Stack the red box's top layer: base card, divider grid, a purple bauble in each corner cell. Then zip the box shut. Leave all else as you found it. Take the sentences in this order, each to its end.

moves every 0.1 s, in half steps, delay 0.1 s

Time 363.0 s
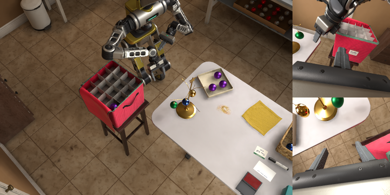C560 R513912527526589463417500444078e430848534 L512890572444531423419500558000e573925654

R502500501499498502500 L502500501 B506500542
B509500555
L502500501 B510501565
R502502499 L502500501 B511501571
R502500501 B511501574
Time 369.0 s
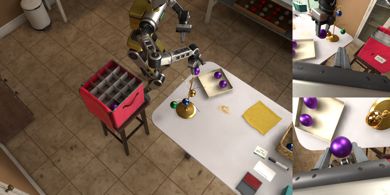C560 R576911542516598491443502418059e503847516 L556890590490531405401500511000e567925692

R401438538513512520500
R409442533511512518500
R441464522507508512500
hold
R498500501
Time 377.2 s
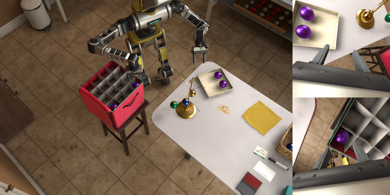C560 R470900517500600500400500491063e405848548 L591920562505581441404487474065e603915653

L598536500520468497500
L596536501520468496507
L596536501522468496500
L591534504520468497500e503492470
L557520504511480499500
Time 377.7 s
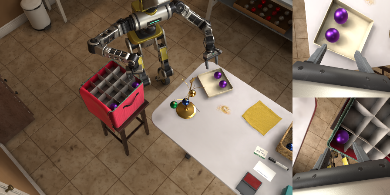C560 R470900517500600500400500491063e405848548 L617930562521590462416496445078e606911648

L520506502
L502500501501500498500
L498500499
hold
hold
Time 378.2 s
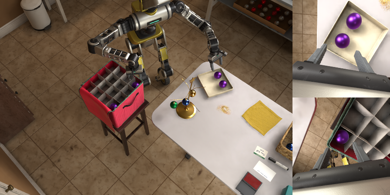C560 R470900517500600500400500491063e405848548 L624933562525592469421500438078e606910646

hold
L505528489
L511556478
L514568475
L513560477
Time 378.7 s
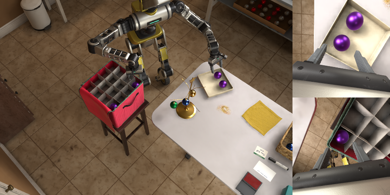C560 R470900517500600500400500491063e405848548 L625940559525592469421500438078e605912645

L509546484
L505532489
L504516495
hold
hold
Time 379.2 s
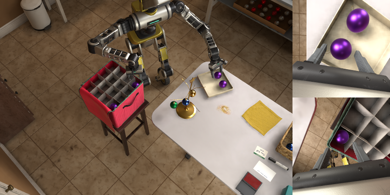C560 R470900517500600500400500491063e405848548 L627949556525592469421500438078e603914643

L500498500500500500478
hold
hold
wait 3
R507500533500500500508 L500474500
R512500566500500500515e488494511 L500448500
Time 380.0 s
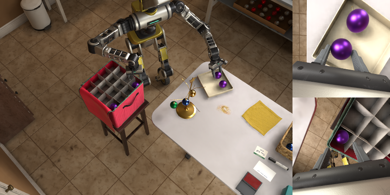C560 R470900517500600500400500491063e405848548 L627949556525592469421500438058e603914643

R513500583e486494513 L500432500
R513500577e489496509 L500438500
R507500546 L500462500
R503500518 L500488500
hold
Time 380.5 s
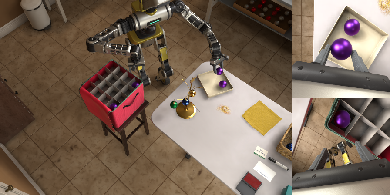C560 R473900533500600500400500492078e402847550 L627936556525592469421500438058e605910641

R500500500
B500500501
B500500506
B500500516
B500500529
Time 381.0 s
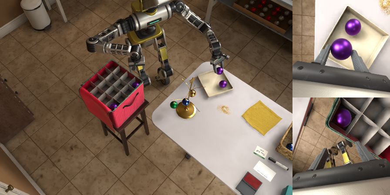C560 R474900534500600500400500490078e403847550 L628936558525592469422500437058e606910641

R502500499 L501500502 B500500541
B500500551
R502500501 L501500502 B500500559
L502500501500498500500 B500500567
R502500501 B500500573
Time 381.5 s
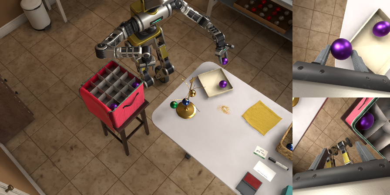C560 R493900532500600500404500473078e419847537 L641936583530592474434500425058e604910659

B500500577
L499500502 B500500579
B500500580
B500500578
B500500574
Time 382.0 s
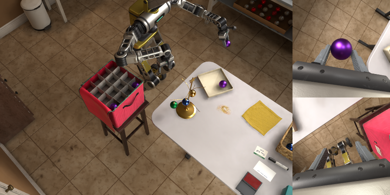C560 R525900537500600500415500447078e452847520 L652935628537592484459500409058e595910690

B500500568
B500500562
B500500553
R498500499 L501500498 B500500543
B500500532
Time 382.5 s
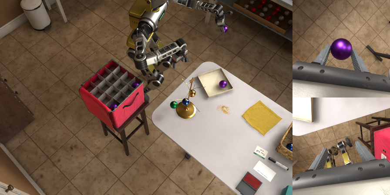C560 R548900547500600500430500429078e482847514 L651936665539592492481500402058e580910714

B500500520
L501500498 B500500508
R499500498 L501500496
hold
hold
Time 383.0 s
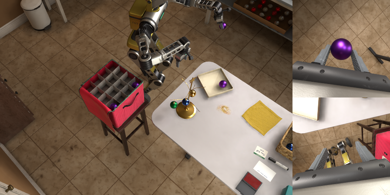C560 R552900550500600500433500425078e490847513 L650936672540592494486500401058e575910719

hold
R540518493496494493500
R582538485492488485500
R601548482488486484500
R601546484489486482500
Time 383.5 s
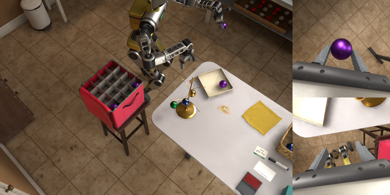C560 R563905548506600497438501422078e495847514 L650936672540592495486500401058e576910719

R599546483489486480500e560502516
R601546482489484480500e558510515
R601546482489484482500e559516518
R601546484489486480500e559520520
R601544484489486480500e558520523
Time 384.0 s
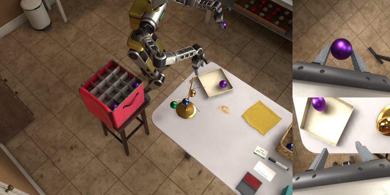C560 R590918544523597489449502414078e512850518 L650936672540592495486500401058e576910719

R601544484489486480500
R601544484489484480500
R601544484489484480500
R601544484489486480500
R592542486489488482500
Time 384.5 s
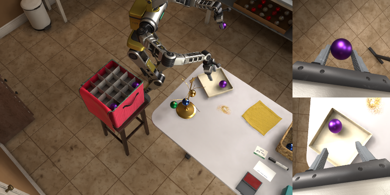C560 R616929540540590485461501408078e527857525 L650936672540592495486500401058e576910719

R559526490493492488500
R522508496497496495500
hold
hold
R516526494
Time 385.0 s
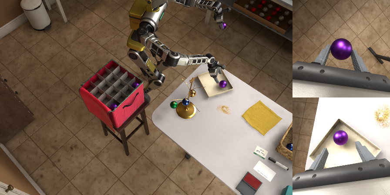C560 R626934538547587483466500406078e534863530 L650936672540592495486500401058e576910719

R532552491
R538564490
R534556491
R525544493
R517532492
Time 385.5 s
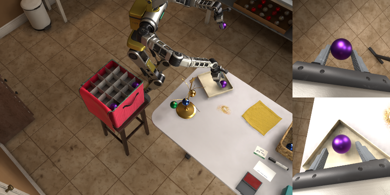C560 R634946536547587483466500406078e540872537 L650936672540592495486500401058e576910719

R509516497
hold
hold
R500500500500500500478
R501500498
